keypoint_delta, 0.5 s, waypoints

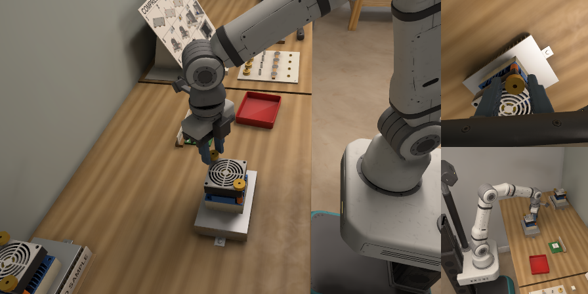R -47 506 482, 0 100 0, 66 0 75, 33. Camera 650, -4 71 70, 100 6 0

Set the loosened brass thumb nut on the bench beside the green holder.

R500500500510499515489499485
